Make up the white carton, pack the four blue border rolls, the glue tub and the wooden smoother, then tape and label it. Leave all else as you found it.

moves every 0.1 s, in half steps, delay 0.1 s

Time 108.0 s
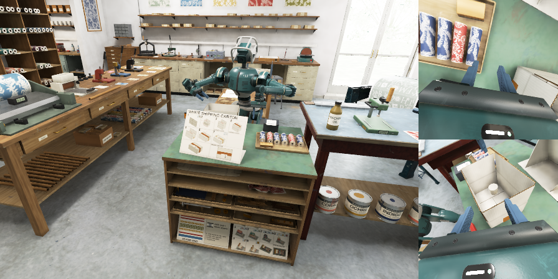C526 R491642723575550457450500413070e453641818 L592666661495597476402500519043e660622712

L543572474502500499500
L527578485502500499500
L512554492
L503520497
hold
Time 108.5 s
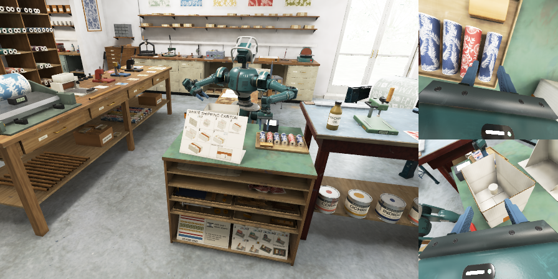C526 R491643723575550457450500413070e453641818 L601683655496597478402500519043e662626714

hold
hold
L496528498500502500500
L492554497
L492562497500502500500
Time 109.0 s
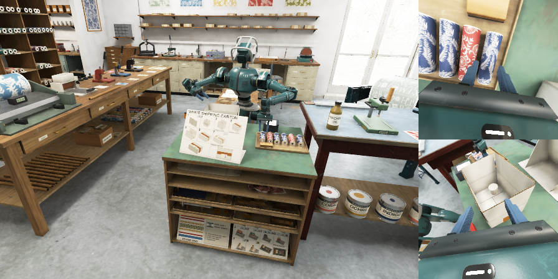C526 R491642723575550457450500413070e453641818 L600689655496597478402501520043e661628713

L497550500
L501530502
hold
hold
L499498498501500502490
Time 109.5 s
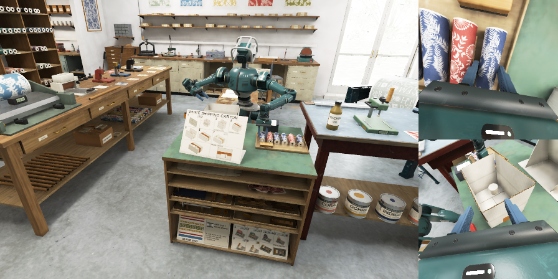C526 R491642723575550457450500413070e453641818 L599696655496597478402501520043e660630713

hold
hold
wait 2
L500500500499500498490
hold
hold
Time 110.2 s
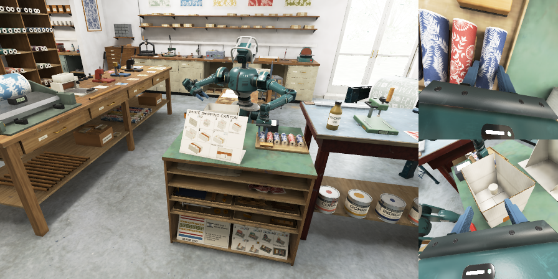C526 R491642723575550457450500413070e453641818 L599696655496597478402501520040e660630713

L500462500
L498426501
L489414509
L477420517
L458426525
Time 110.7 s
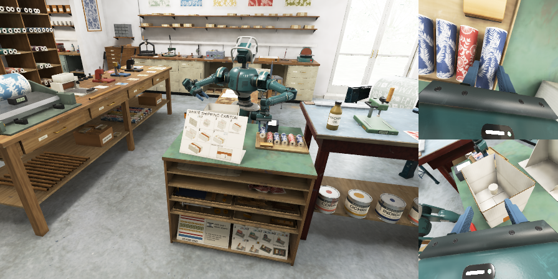C526 R491642723575550457450500413070e453641818 L598681656496597478402500520040e661626713

L442432537
L434434543e466474482
L433432544
L434434543500498500500
L433434542
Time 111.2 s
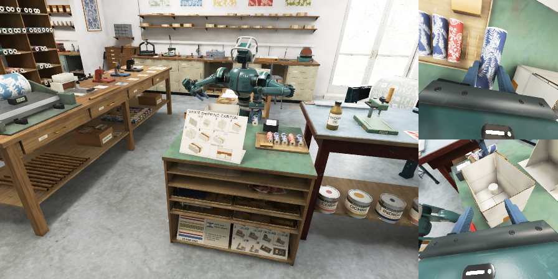C526 R491643723575550457450500413070e453642818 L581662667496597478402501520040e651619708

L434436540
L434438543
L431444546
L427452547
L424470549e431476493
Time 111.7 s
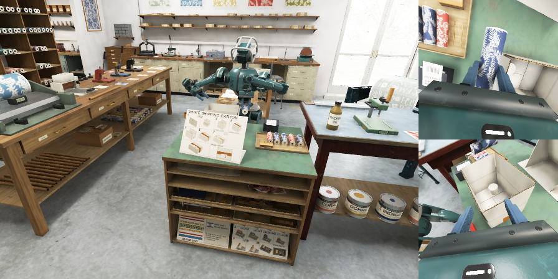C526 R491642723575550457450500413070e453642818 L562645679496597478402501519040e634612704

L418482552e433464499
L416492553500498503500e429468503
L415494554e424478507
L416498556e421488509
L421504552
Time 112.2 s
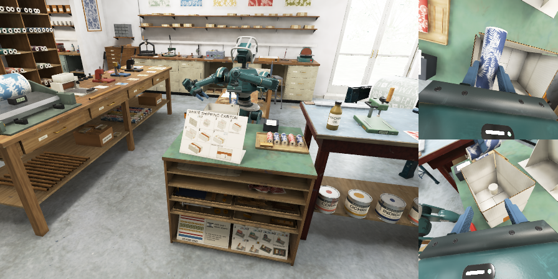C526 R491643723575550457450500413070e453642818 L539642694496597478402500518040e613605705

L436522539
L454546526
L475572511
L492592499
L499602493
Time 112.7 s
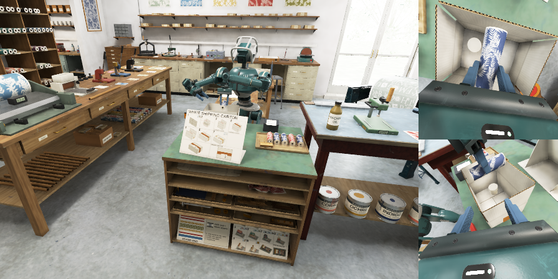C526 R491642723575550457450500413070e453642818 L526654701496597478402500518040e603612706

L499602493
L499602493
L499600493500500500500
L500590494
L500580497
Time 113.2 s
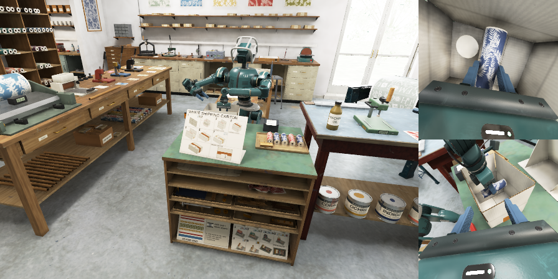C526 R491642723575550457450500413070e453642818 L526682699496597478402500518040e603626706

L499562496
L499548496500500500510
L499526498500500500508
hold
hold
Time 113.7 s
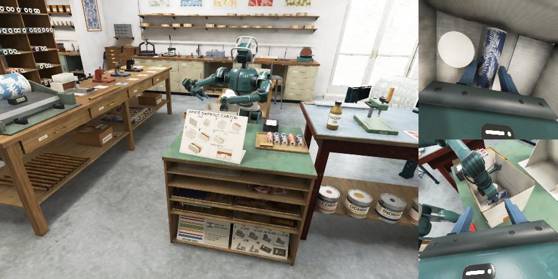C526 R491642723575550457450500413070e453642818 L526696698496597478402500518048e603632707

L501492502
L501460502
L501426504
L501404507
L501396507
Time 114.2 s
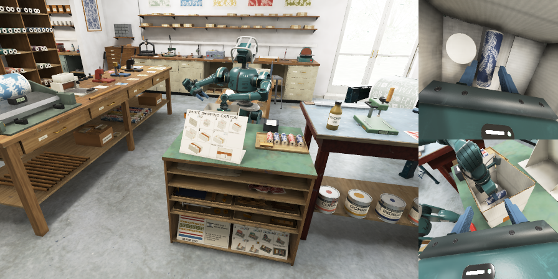C526 R491642723575550457450500413070e453642818 L526684699496597478402500518048e604625706

L501394507
L501394507
L502394506
L508402503500500500495
L528422492
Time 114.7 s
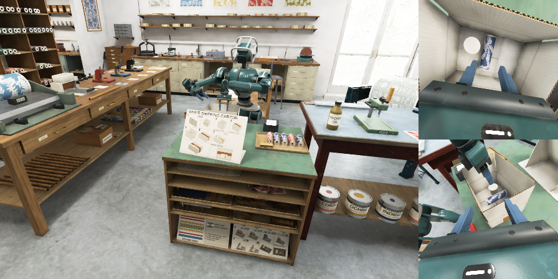C526 R491642723575550457450500413070e453642818 L527655701496597478402500518048e604611706

L551450477
L573478462e569490488
L589494453e587500488
L596502452e594504493
L596504452
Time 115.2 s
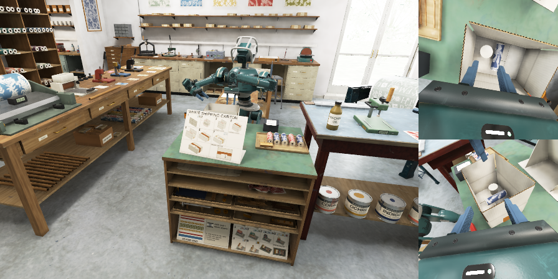C526 R491642723575550457450500413070e453641818 L545645692495597478402500518043e624608704

L593504452
L595508451
L593518452
L590526455
L587532454
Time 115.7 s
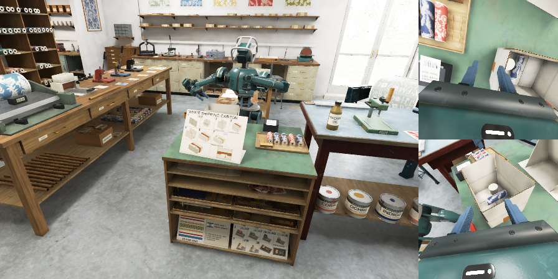C526 R491642723575550457450500413070e453642818 L571649679495597478402500519043e647613707

L589538453
L587540454
L590540455
L587540454
L587540454
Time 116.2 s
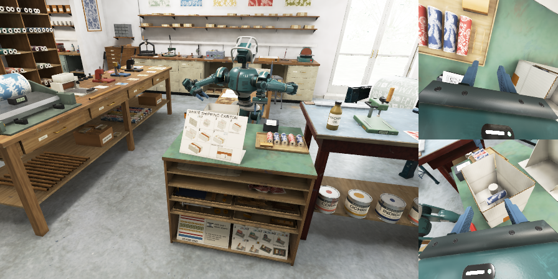C526 R491642723575550457450500413070e453642818 L596659666495597478402500518043e665618715

L587540454
L587538454
L584540457
L577544461500502497500
L556562470
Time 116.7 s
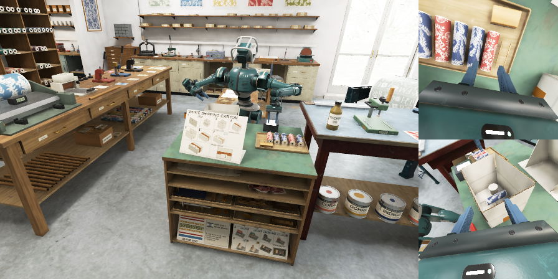C526 R491642723575550457450500413070e453642818 L619670654496597478402500519043e674621722

L531574484500500500500e507506505
L513552494
L503518497
hold
hold
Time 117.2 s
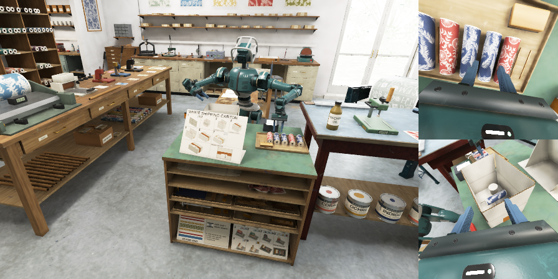C526 R491642723575550457450500413070e453642818 L626683651496597478402500519043e674622722

L525504495
L549506487
L559508483
L552514487
L532532491
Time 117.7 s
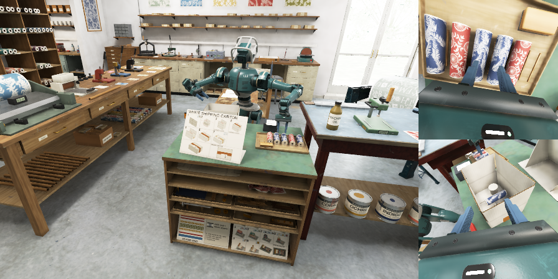C526 R491642723575550457450500413070e453642818 L636684648496597478402500519043e677622725

L513548497
L502550499
L500540500
L500522500
hold
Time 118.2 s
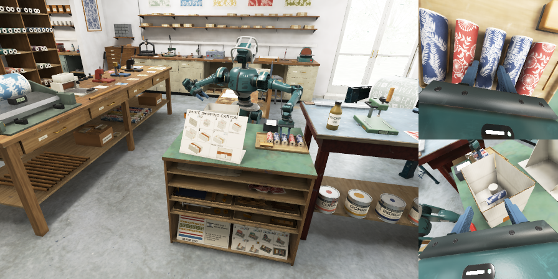C526 R491642723575550457450500413070e453642818 L639695647496598478402500519043e676625724

hold
L498500501500500500491
hold
L500500500
hold
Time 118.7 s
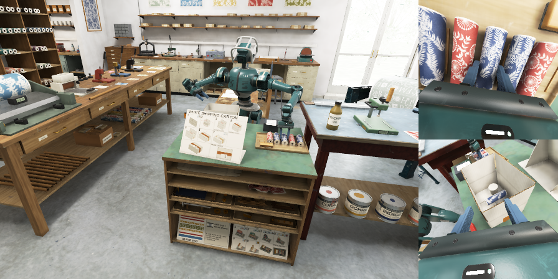C526 R491642723575550457450500413070e453642818 L639696647496597478402500519040e676625724

L500500500500500500493
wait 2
L500462500500500500504
L497424503
L484416509
L466428516
L441442527
